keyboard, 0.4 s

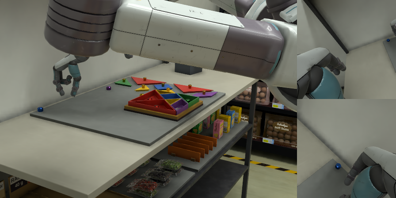R -306 454 1547, 1 100 0, -96 1 27, 13, tips 21 35 153, 23 81 155, 9 55 93. L -124 223 1170, 0 100 0, 99 0 -17, 119, tips 22 14 152, 30 -130 154, 6 -130 154. Camera 549, 1 30 96, 100 -2 0

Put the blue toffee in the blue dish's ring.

R> a79 f17 s2 e4
